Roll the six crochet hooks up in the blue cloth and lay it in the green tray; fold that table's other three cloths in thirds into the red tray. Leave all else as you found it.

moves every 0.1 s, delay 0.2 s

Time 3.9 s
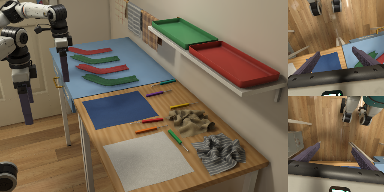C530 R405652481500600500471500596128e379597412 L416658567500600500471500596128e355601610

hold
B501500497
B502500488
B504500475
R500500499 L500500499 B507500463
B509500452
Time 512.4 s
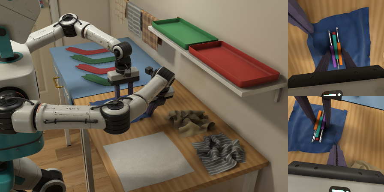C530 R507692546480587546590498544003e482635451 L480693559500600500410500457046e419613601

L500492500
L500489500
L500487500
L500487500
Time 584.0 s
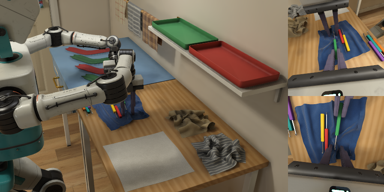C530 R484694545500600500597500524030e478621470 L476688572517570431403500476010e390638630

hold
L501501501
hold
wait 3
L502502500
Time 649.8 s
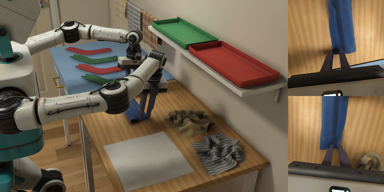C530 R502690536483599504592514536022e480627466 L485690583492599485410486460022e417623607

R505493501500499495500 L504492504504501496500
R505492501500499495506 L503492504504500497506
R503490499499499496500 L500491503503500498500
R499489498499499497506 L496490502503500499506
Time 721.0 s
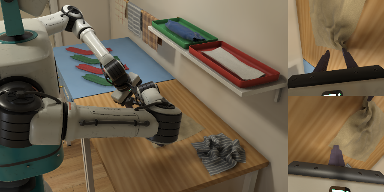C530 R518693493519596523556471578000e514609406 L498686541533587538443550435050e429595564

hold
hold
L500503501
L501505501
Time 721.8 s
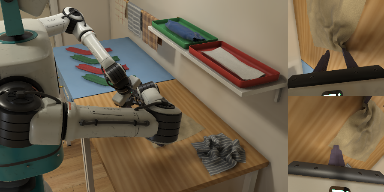C530 R518693493519596523556470578000e514609406 L498690542533587538443550435050e429597564

L496503500
L493503500
L491503501
L489503501
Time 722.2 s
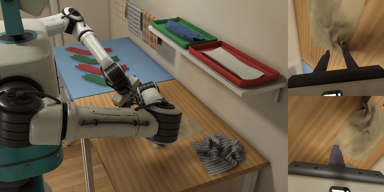C530 R518693493519596523556470578000e514609406 L497690542533586538443550435050e428597564

L488503501
L487503501
L487503501
L488503501
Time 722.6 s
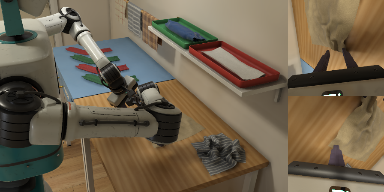C530 R518693493519596523556470578000e514609406 L492690542533586538443550435050e425597566

L488503501
L489503501e493499503
L491503501e495499502
L493503501e496498502
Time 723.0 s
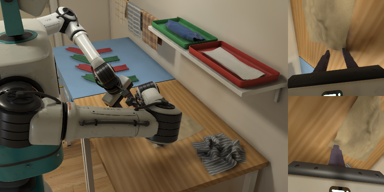C530 R518693493519596523556470578000e514609406 L488690542533586538443550435050e421597567

L495503501
hold
hold
R499503496 L499498501
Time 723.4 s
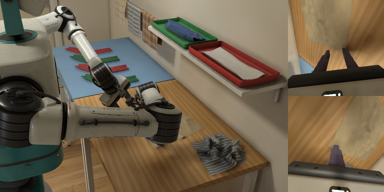C530 R518693493519596523556470578000e514609406 L486690542533586538443550435050e420596567

R499497497 L499493501
R500491499 L502488501
R500487500499500501510 L502488500499500500497
R502492501498503503508 L503494501496503503500
R505498503498506505513 L506500502493505507500
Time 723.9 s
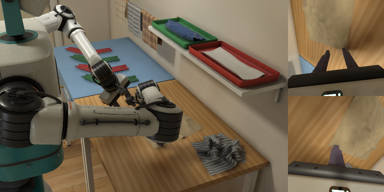C530 R518691493518596521556472578000e514607406 L486686542533587537443550435050e419595568

R507501506498507506500 L509503503492506508500
R509501506497507506514 L510503503492506508500
R510500507497507506500 L510503504492506508500
R510500508497508506508 L512503504491506507496
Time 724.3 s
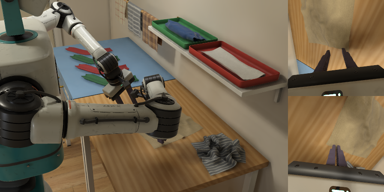C530 R521690494512598516564479574007e513607411 L489686544526593526434537435047e418592568

R510501507497508506500 L512503503491506507500
R510501508498507506507 L511503503492506508500
R510501507498507505500 L511503503492506508500
R509500507497508505507 L510504503492506507497
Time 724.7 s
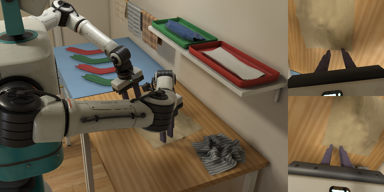C530 R525690498504599510574490566033e508608419 L494687545517598511424520438043e421591567

R508500506497508506500 L508503503492506507500
R506501504498507505500 L506502502492505507500
R503501502499504503500 L503501501495503504500
hold
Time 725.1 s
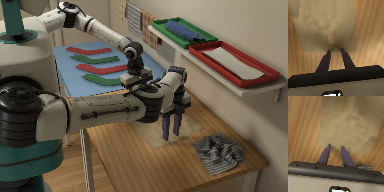C530 R528690500496600506582500557040e501608430 L498688547506600497418503443040e428593565

hold
R501500500 L500500500500500500500
hold
hold
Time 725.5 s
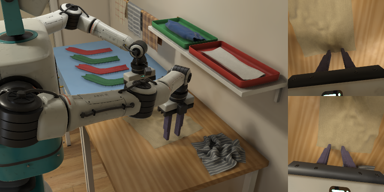C530 R529690501494600506583502556040e500608431 L499688547504600494417500445040e428593565

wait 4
L500499500
hold
L500500500
hold
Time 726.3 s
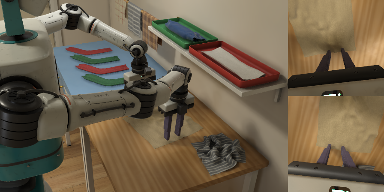C530 R529690501494600506583501556040e500608431 L499688547503600494417499445040e428593565

R500501500 L499502500
R499503501 L499504499
R499505501 L499507499
R499506501501500499500 L499510499
R499506500 L499510499
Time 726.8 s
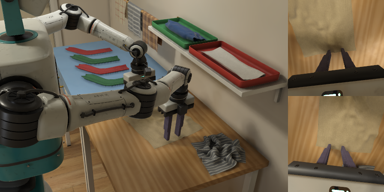C530 R529691501494600506583501556040e499609432 L498689546504600494417500445040e428594565

R500506500 L500508499
R500504501 L500505500e503499499
hold
hold
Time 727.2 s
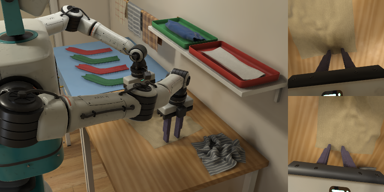C530 R529693501495600507583500556040e499610431 L498693546503600494417499445040e429595564

hold
hold
R500501500 L500501500
R500502500 L500502500
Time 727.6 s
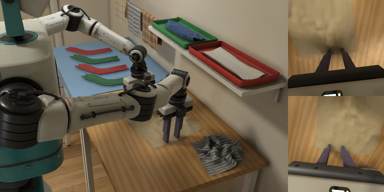C530 R528693501495600507583500556040e499610431 L498693546503600494417499445040e429594564

R500503500 L500503500
R500504501
R499505501 L499502500501500500500
R499505500 L500503500
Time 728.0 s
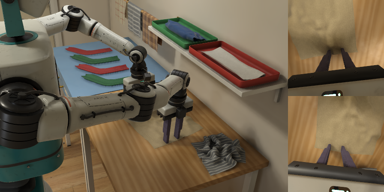C530 R529694501495600507583500556040e499610431 L498694546504600494417500445040e429595564

R499504500500501500496 L500504500500500500496
R498504499 L499504499
R498504499501500501491 L498503499500500500491
R498504499 L497503498
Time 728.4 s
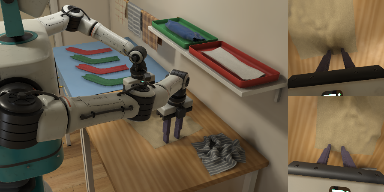C530 R528694501496600507583500555040e499610431 L498694546504600495417500445040e429595564

R497504498500500500490 L498503499500500500497
R497504498500500500497 L498504499
R498504498500500501494 L498504499499500500496
R498504499 L497503499
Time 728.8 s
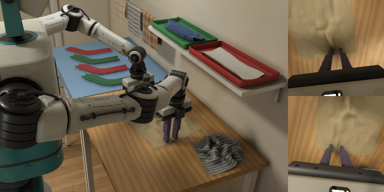C530 R527694501496600507583499555028e501611429 L497694545504600495417500445028e429595564

R498504499500500500496 L497503499500500500496
R497504498 L497504499
R497504498500500500496 L497504499500500500496
L497504499
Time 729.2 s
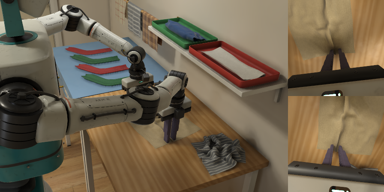C530 R527694500496600507583499555020e502611427 L497694545504600495417500445020e428594564

R498504499500500501496 L497504499500500500496
R497504498 L496504499
R497504498500500501497 L496504499500500501497
R497505498 L496504499
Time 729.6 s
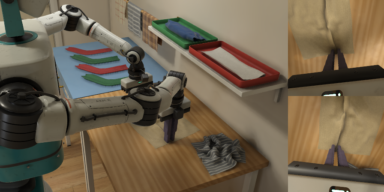C530 R526694500496600508583499555011e503611426 L496694544505600495417501445012e427594565

R498504498499500500497 L497504498499500501497
R497504498 L497504498
R497504498 L497503499500500500495
R497504498500501501500 L496503499
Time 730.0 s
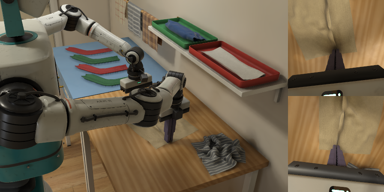C530 R525694499496600507583499556002e503611426 L495694544504600494417500445003e427594565

hold
R498505499500500501500 L498504500
R499504499
hold
hold
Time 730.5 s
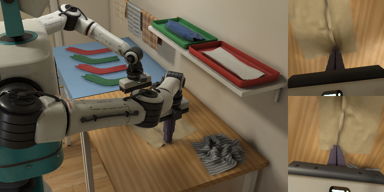C530 R525694499496600507583499555002e504611425 L495694544505600495417501445002e427594565

hold
L499503501500500501510
L501503502500500501516
L503503503
L504503503500500500524
L504503503
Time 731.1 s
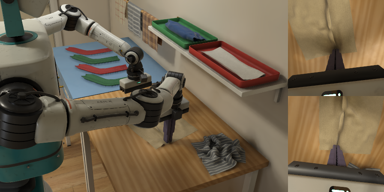C530 R525694499496600507583499555002e504611425 L495694544504600495417500445002e427594565

L503503502500501500518
L503503502
L503503502500500500500
L502500502
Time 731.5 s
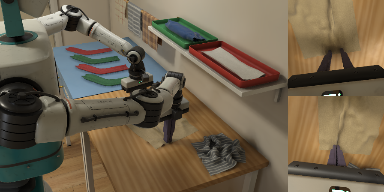C530 R525694499496600507583499555002e504611425 L497694545504600495416500445035e428595564

L501497501500500500505
L501494501
L500492500
L496491497
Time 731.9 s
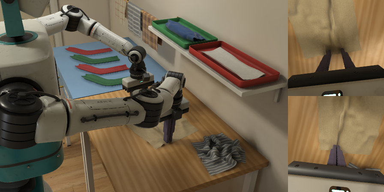C530 R525694499496600507583500555002e504611425 L497693545504600494417500445040e428594564

L492491495
L490493494
L490495494
L494497496
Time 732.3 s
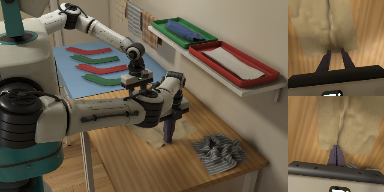C530 R525694499496600507583500555002e504611425 L495689544504600495416500445040e425592566

L498499499
hold
hold
L501503500500499500500
